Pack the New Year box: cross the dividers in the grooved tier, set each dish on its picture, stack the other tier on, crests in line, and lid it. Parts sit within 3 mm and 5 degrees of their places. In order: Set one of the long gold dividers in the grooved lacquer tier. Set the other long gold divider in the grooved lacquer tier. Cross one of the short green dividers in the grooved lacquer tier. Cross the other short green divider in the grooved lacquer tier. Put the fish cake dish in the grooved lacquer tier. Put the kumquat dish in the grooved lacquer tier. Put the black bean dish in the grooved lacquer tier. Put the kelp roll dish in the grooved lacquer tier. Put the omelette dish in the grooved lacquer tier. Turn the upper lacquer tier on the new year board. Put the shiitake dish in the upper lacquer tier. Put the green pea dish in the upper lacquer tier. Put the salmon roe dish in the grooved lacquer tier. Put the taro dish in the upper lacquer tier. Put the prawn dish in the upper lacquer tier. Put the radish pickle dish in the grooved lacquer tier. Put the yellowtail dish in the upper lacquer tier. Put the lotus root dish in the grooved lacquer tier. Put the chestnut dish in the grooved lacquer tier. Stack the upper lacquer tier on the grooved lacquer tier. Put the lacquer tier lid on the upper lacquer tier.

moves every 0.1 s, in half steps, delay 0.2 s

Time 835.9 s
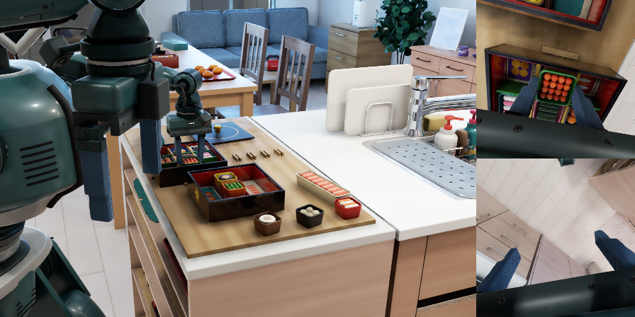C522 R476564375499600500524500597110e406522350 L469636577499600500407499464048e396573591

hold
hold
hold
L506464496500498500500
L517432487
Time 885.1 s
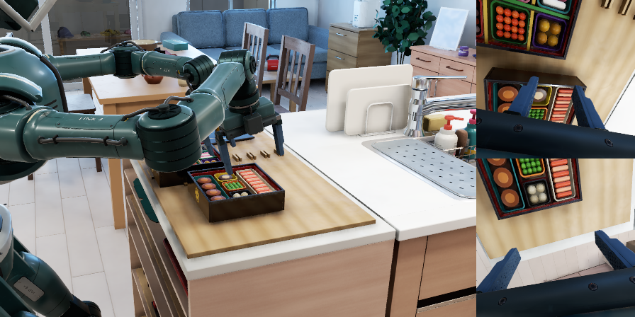C522 R512609511519597512590478537110e479567433 L491623569524597510590474534050e423575614

R504494505499502496500
hold
hold
hold
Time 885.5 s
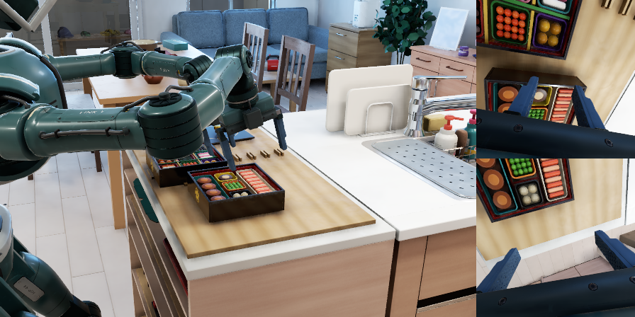C522 R513607512524597510590474535110e479564435 L491623569524597510590474534050e423575614

R495530506500500500460 L498526501
R491560514498500501460 L498546501
R490580520498500501460 L500536500
R490582520500500500460 L500512500
R492572513500500500461
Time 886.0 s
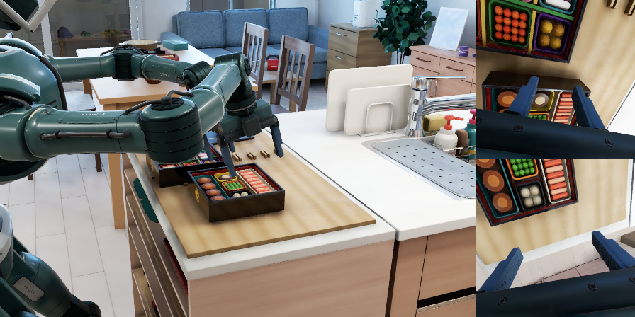C522 R512613513524597509590475535097e480566436 L491628569524597510590474534050e422578614

R495556506 L500500500
R498532501
hold
R500500500
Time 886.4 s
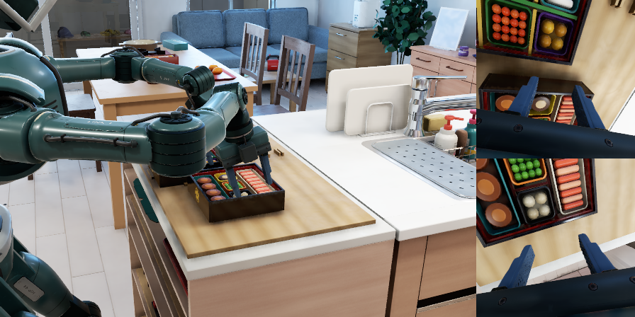C522 R511629516524597509590475535061e481573438 L491629569524597510590474534050e422578614

hold
R501504502 L500504500
R501530504 L503528498
R500556507 L505554496
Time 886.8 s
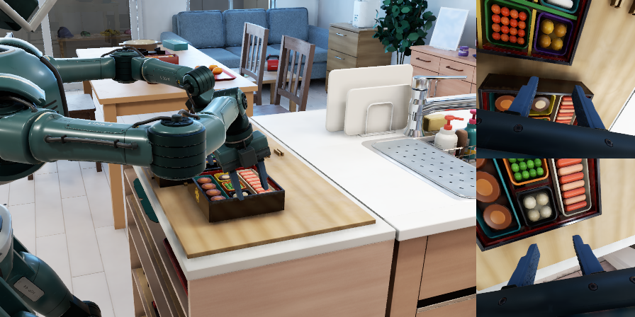C522 R511630516524597509590475535049e481574438 L491629569524597510590474534050e422578614

R500564507501500502500 L506562495
R500556507 L505554494
R496532508 L503532490
R495510514 L505510486
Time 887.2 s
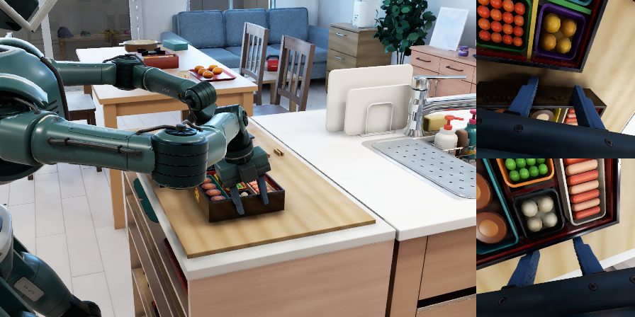C522 R511641518523597509590475535049e481578440 L492640568524597510590474534050e423583613

R494500515 L505500484
R492500519 L507500480
R491500522 L509500478497502500500
L508500477
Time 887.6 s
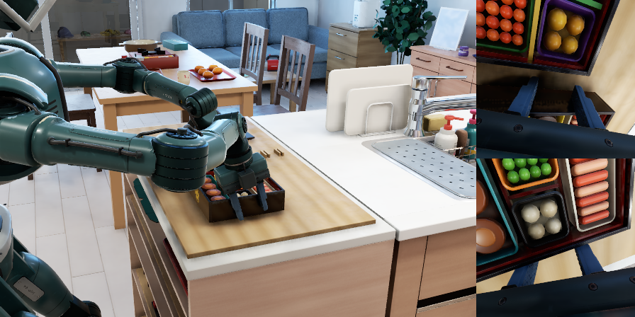C522 R511644518523597508591475535049e481580441 L492642568523597511590474535050e424585611

R490500523
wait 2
R490488523 L508488477
R491474522 L508474477
R490452523e504470512 L508450477
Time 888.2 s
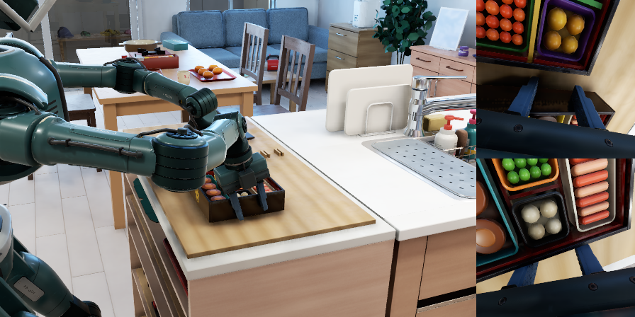C522 R511644519523597508591475535049e481580442 L492642568523597511590474535050e424585611

R485434524e505462516 L503434478
R477426537e505466524 L494426489
R467428552503498500500 L482430506
R448450574 L464450529
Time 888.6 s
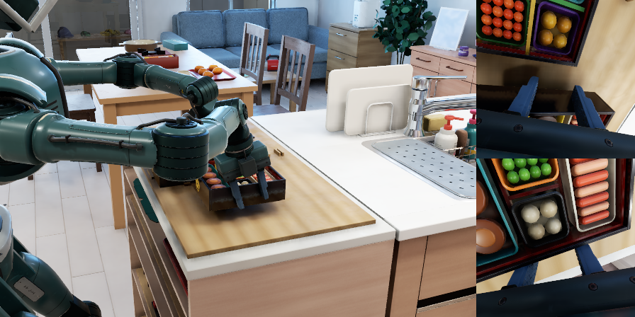C522 R511635519523597507591476534049e481576442 L492633568523597511590474535050e424582612

R434472592 L450474547
R428486601 L445486556
R426490602 L444492559
R426492602 L443494557
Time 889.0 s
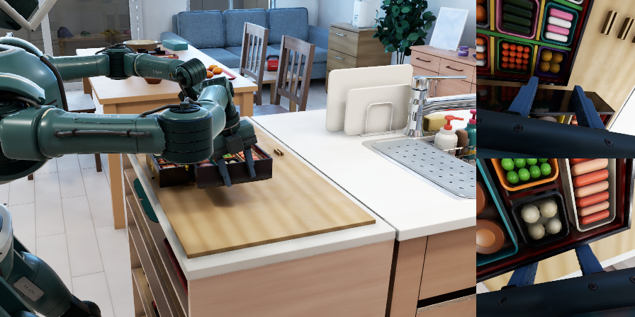C522 R502628531523597507591476535050e482572450 L483626580523597511590475535050e415578621

R426492602 L443494557e428490541
R427492599e482492596 L443494557
R428490598e476490598 L443492555497502500500
R434488592 L450492547
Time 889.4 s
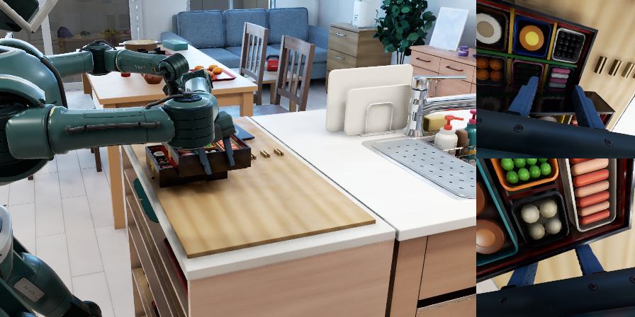C522 R489628549523597507591476535050e482572468 L470627598523597511590474535050e398577633

R438492581 L457494539
R449492568 L469494526
R459492555 L478494514
R471492539 L489494496
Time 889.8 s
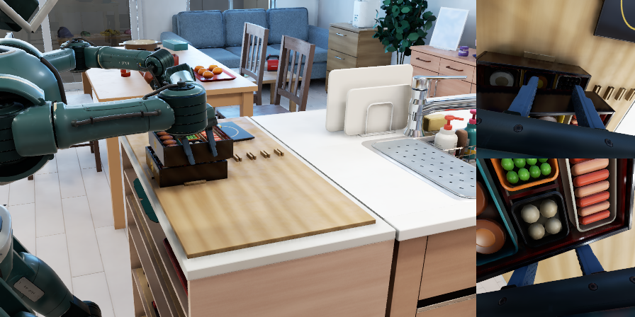C522 R479628564523597507591476535050e477572484 L460627612524597510590474536050e381576639

R482492526 L500494483
hold
hold
hold
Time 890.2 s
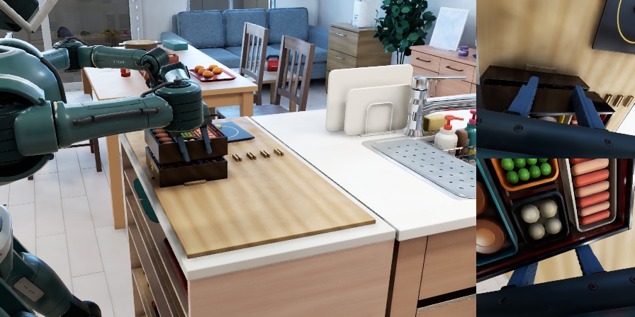C522 R476628568523597507590476535050e475572489 L457627616523597511590474536050e375576640

R486494518 L505498476
R483498518504502499500 L505502476
R483502518 L505504476497504500500
R486504518 L506504475
R488504517 L506506475
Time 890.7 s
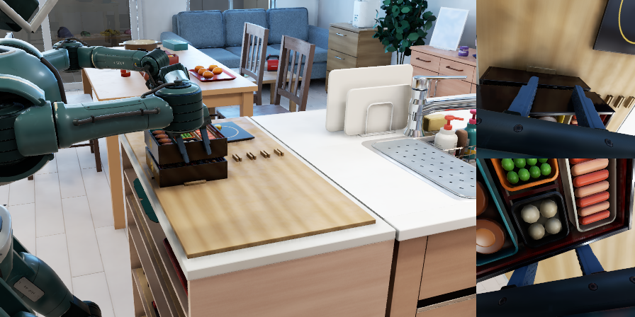C522 R475629568523597507591476535050e475572489 L457628616523597511590474535050e375577640

R489502518 L506506475
R487502520 L506506475
R487502520 L506504475
R487500520 L505502476
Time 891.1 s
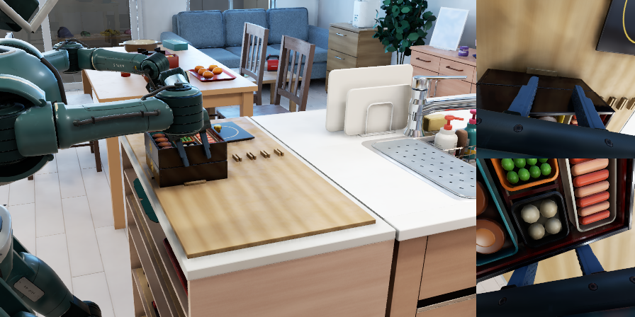C522 R475632568523597507591476535050e475573489 L457630616524597511590474535050e374577640

hold
hold
R491500512 L502500483
R495500504 L500500493
R501498494502498499500 L496500501
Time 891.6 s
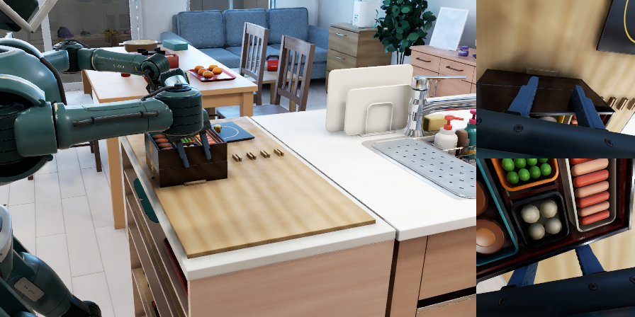C522 R475632567523597508591476535050e475574489 L457631616524597510590474535050e375578640

R503498488 L493500508
R506498488 L496500511
L499500506
hold
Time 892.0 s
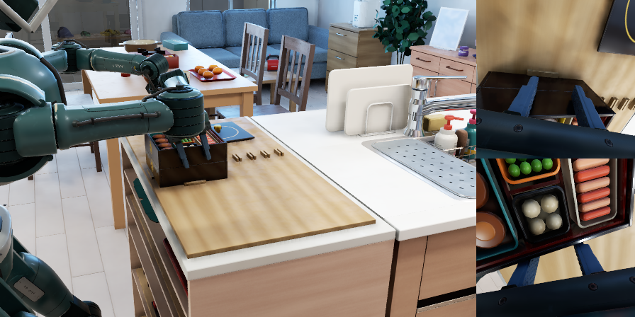C522 R475632566523597509590476536049e476574487 L456631617524597509590474534050e373578640

R500500500
R500494500 L500494500
R500466500 L500466500
R499434498 L501434502
R498414491 L507416512504506502500
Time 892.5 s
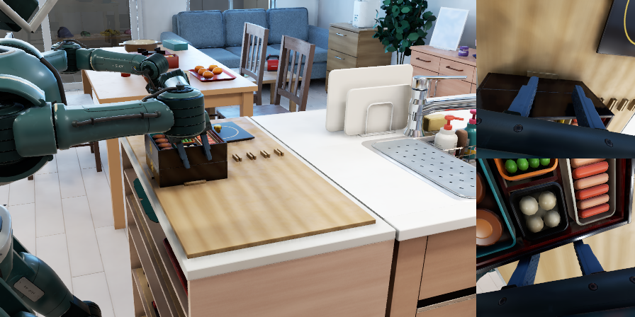C522 R476632566523597509590475535049e476574487 L456631617524597509590475534050e373578640

R499412476 L516418528508518504495
R502434439498500504500 L533446561512540506500
R503458403496500508500 L548478591517560510500
R501474384496500508500 L556496605521568512500e541488492
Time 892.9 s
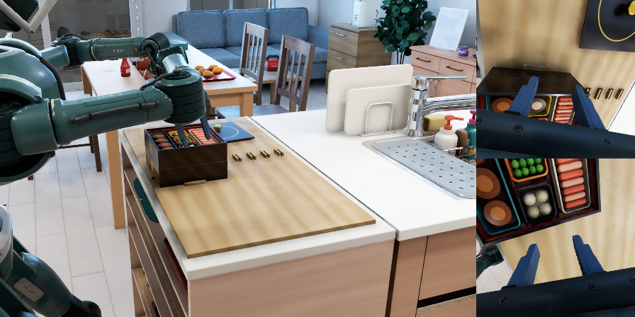C522 R476615563523597509590475535049e477565484 L457615620523597510593475528046e375573640

R499480378496502508500 L557502610524570512500
R498484377496502511500 L556502613526572511500
R499484378496500511500 L557504610524572512500
R501484377494500509500 L557508607523570510500
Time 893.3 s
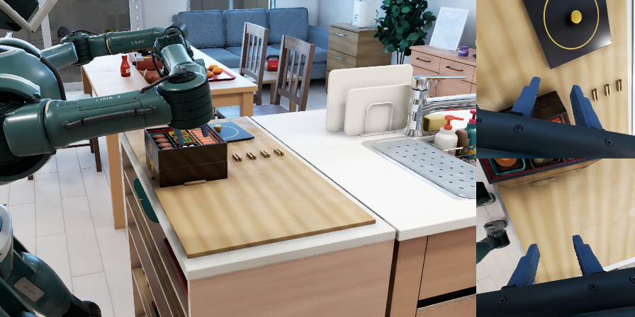C522 R476608540518598507591481535049e481562463 L469612641521597513596482479045e383571638

R500482376494500509500 L552516601522564509500
R500482376494500509500 L535538571518544507500
R501482377494500509500 L517558537512524503500
R498482377496500508500 L508566517
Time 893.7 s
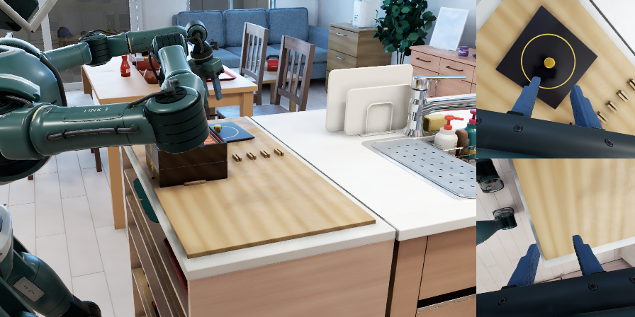C522 R475604514511599505593488536049e480563439 L481613663521596516574496433045e398571633

R498482377496500508500 L502558506502502499500
R501482377494500509500 L500534500
R500484380496500511500 L500512500
R500486396496500508500
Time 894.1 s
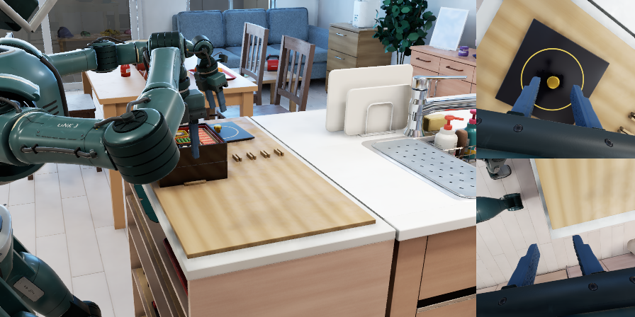C522 R475600488506600503593493536049e470565414 L484625668521596519566500425045e402576631

R499488418496500505500
R499494456498500504500
hold
R502500499
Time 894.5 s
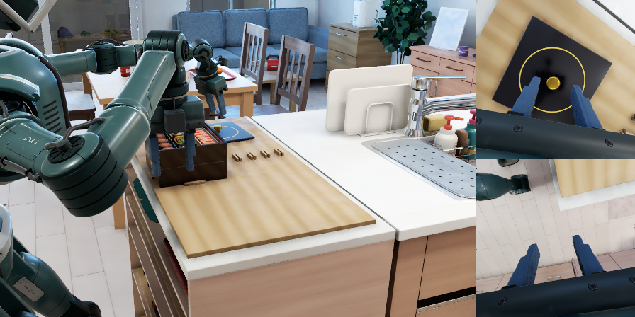C522 R474596466501600501593499536049e456568398 L484627668521596519566500425045e402576631

hold
hold
hold
L499532498
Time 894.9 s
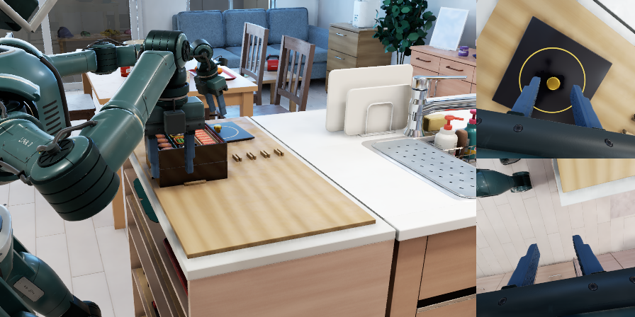C522 R474596464499600500593500536049e455568397 L484627668521596519566500425045e402576631

L499564498
L499574498
L500560500
L500536500
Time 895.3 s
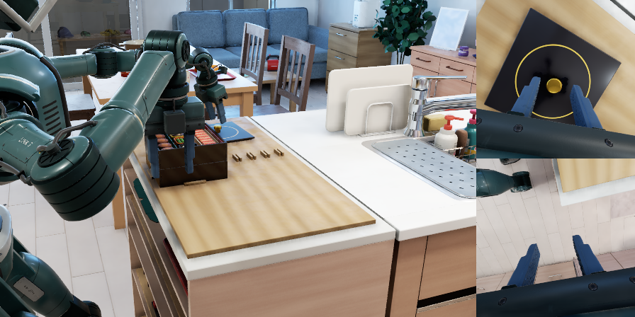C522 R474596464499600500593500536049e455568397 L483636668521596519566500425045e401579631

L500514500
L500504500
hold
hold
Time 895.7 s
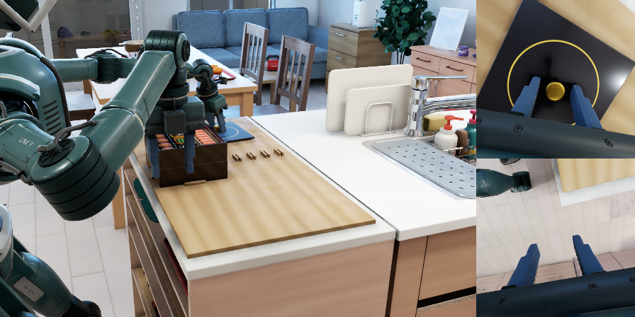C522 R474596464499600500593500536049e455568397 L484642668521596519566500425045e402583630

L500498500500500500464
hold
hold
hold
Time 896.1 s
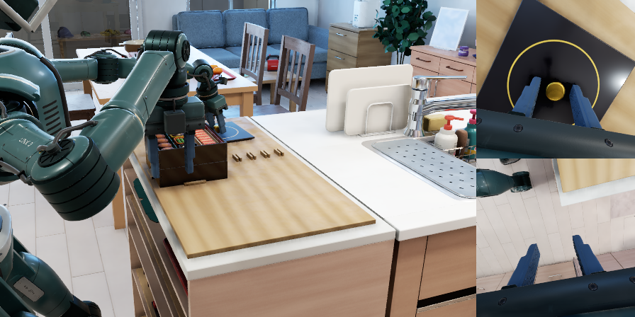C522 R474596464499600500593500536049e455568397 L484642668521596519566500425039e402583630

hold
hold
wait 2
L500464500
L500426500
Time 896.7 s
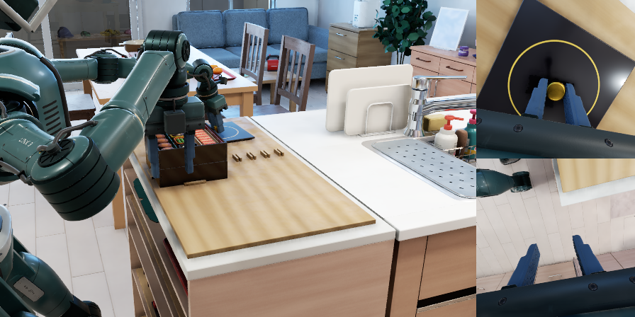C522 R474596464499600500593500536049e455568397 L484642668521596519566500425024e402583630

L500400500
L500396497
L501396494
L498402481
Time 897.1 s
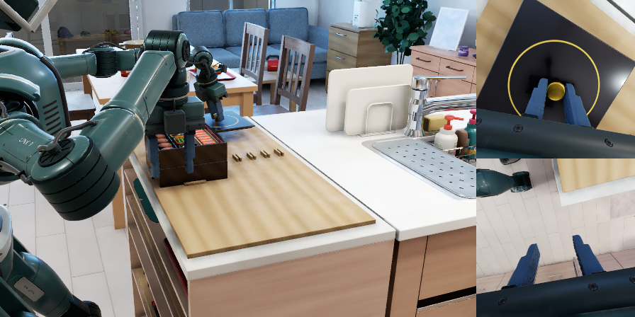C522 R474596464499600500593500536049e455568397 L483629668521596519566500425024e401577631

L488430444500502500500
L478464407500504500500
L474488385
L473498373498504501500e461496514
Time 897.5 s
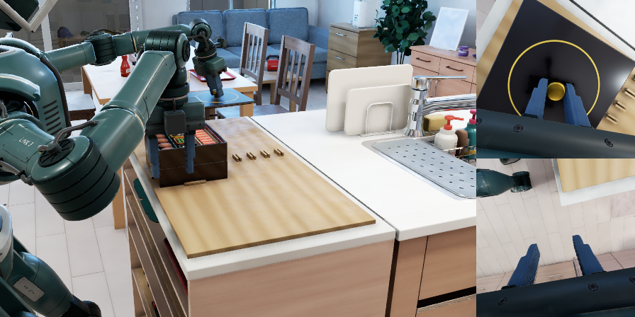C522 R474596464499600500593500536049e455568397 L482610662522596519566500425024e399570632

Re497492500 L470502370498504501500
L470502370498504501500
L470502370498504501500
L470504370498504501500
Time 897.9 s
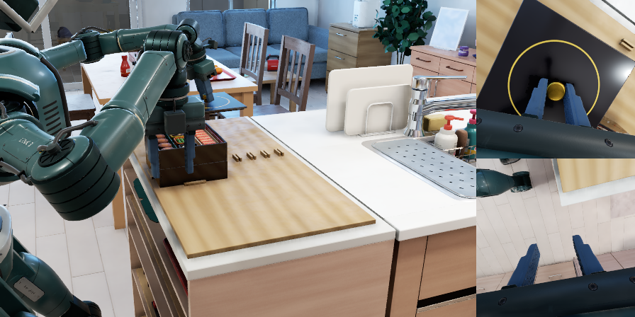C522 R474596464499600500593501536049e454568397 L476609636522596519564501423024e390569636

L470504370498504501500
L472506372498504501500
L476512391
L481518417498502501500
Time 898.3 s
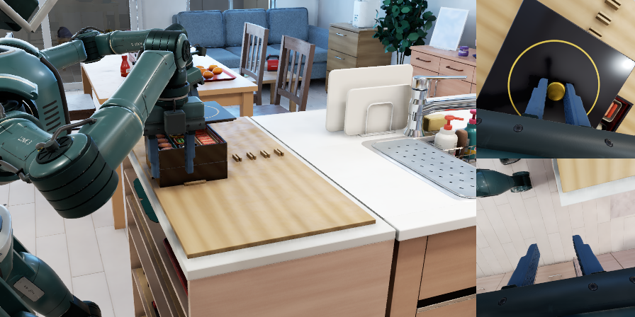C522 R474596464499600500593500536049e454567397 L469609610522596519562501421024e392569635

L489514451
hold
hold
hold
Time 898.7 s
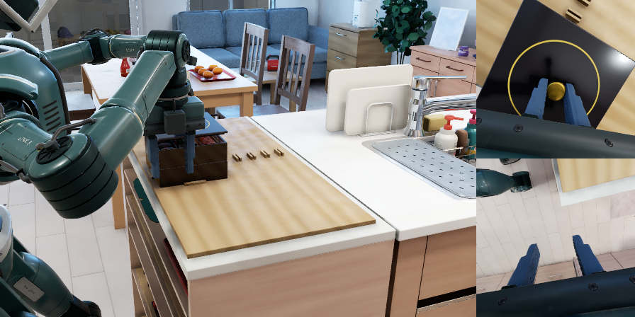C522 R474596464499600500593500536049e454567397 L465612592522596518561501420024e398569633

L499514498499502498500
L499528498e494504502
L499528498500500497500e495506504
Re500496500 L500518500
